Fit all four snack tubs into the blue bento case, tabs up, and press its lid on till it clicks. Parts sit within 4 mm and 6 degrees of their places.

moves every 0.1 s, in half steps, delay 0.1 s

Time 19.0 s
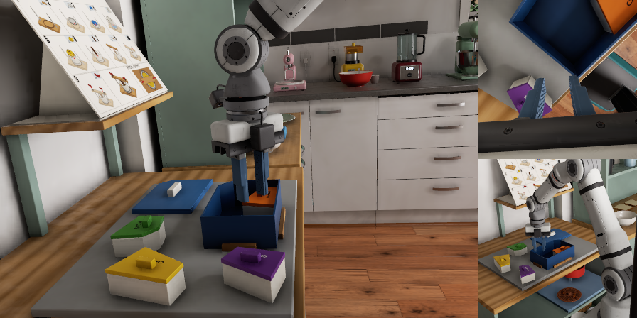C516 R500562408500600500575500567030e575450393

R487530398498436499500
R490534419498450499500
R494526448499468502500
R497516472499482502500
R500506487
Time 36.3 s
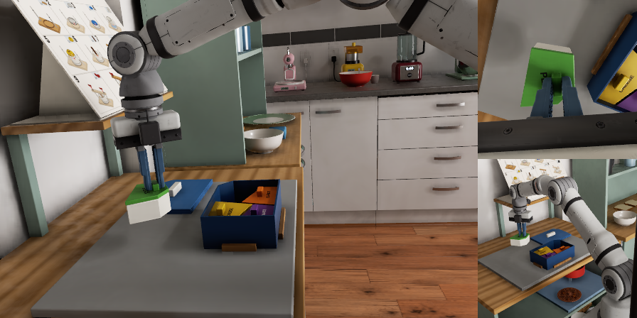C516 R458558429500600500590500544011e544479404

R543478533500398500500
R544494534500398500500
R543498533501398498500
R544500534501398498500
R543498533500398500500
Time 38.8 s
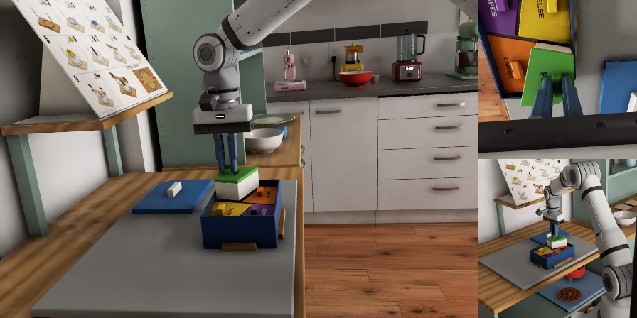C516 R489564453501600500401501515011e563464414

R500544500
R503534500
R500522500
R500514500
hold
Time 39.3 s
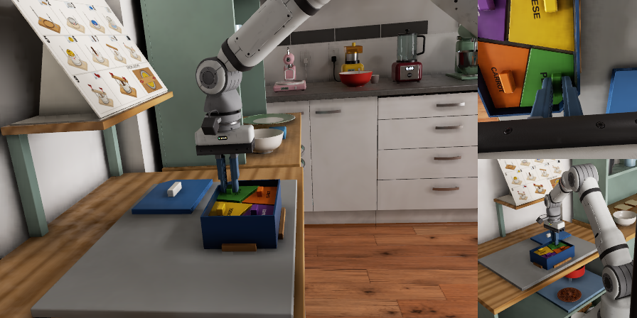C516 R489574453501600500401501515011e560467416

R501502498500500500511
hold
R500500500
hold
hold
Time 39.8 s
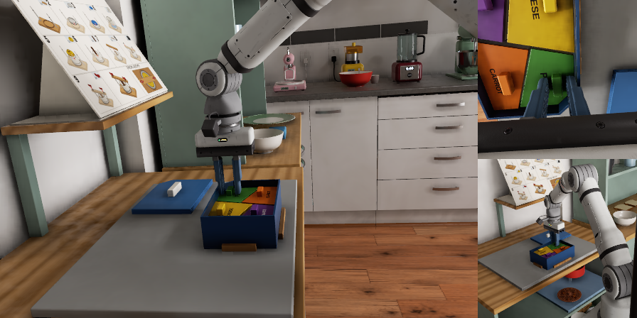C516 R489574453501600500401501515022e560467416

hold
R500486500
R497468503
R490446512
R479436525500500503500
R461448543501502506500
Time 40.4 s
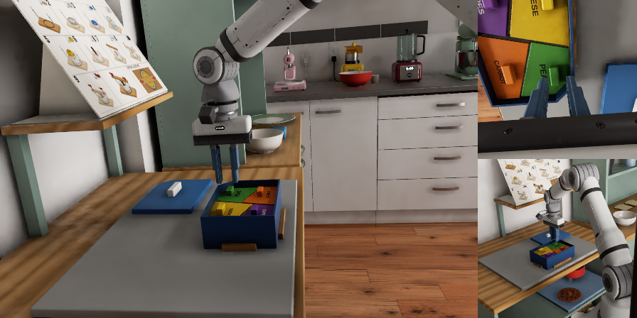C516 R488567455500600500401500515022e561466415

R447472557499502507508
R433494571501502508500
R422506581502502510500
R422516581502502510500
R427524577501502511500
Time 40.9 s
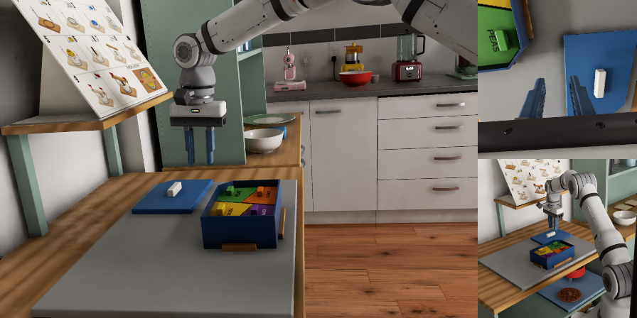C516 R472562471494600501402494516030e554477423

R439530566501502508500
R453528550502502507500
R470524530
R483514517502500504500
R494506508500500503500
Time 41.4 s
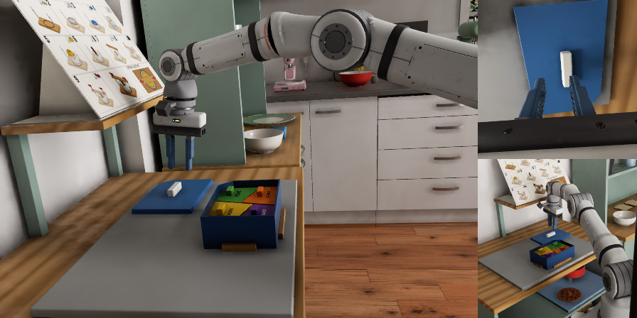C516 R459569484488599501402488517030e544502433

hold
hold
R494516501
R489534501
R485552503
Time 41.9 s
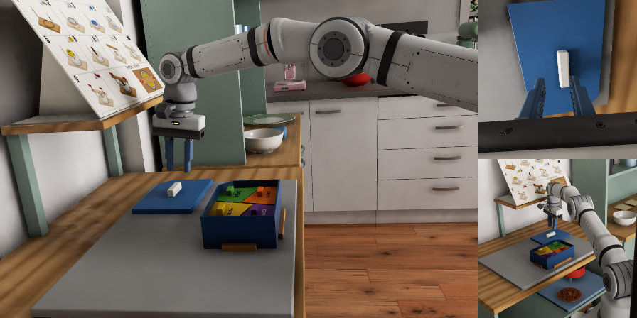C516 R458571485487599501402487518030e544505434

R482554503
R487546503
R490530502500500500478
R494514501
R497506500
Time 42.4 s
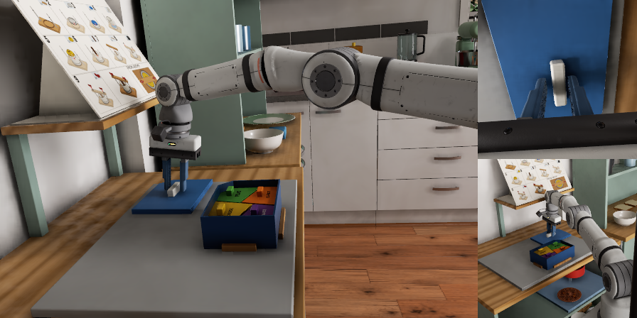C516 R455582486487599501402487518018e540519435

hold
hold
hold
hold
hold
R505486494
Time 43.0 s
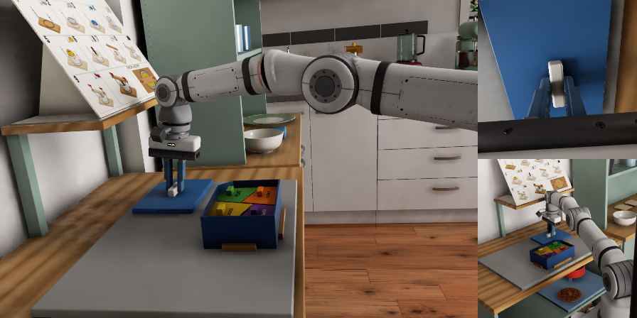C516 R455582486488599501402488518016e540519435

R513462485
R530426465500498500500
R548402446500498497500
R568404424499498494500
R583432407499498494500
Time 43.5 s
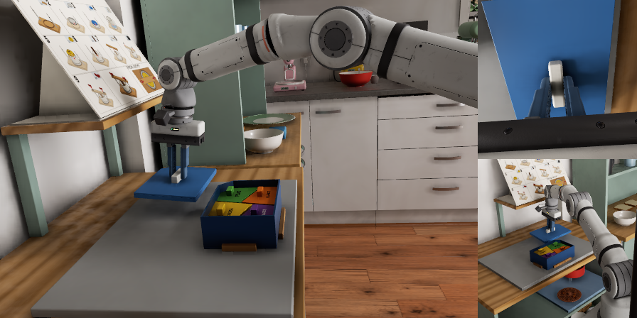C516 R460570480488599501402488517015e545497430

R590466398498498493500
R593488395498498493500
R592504397498498493500
R588510401498498493500
R576512415498498493500
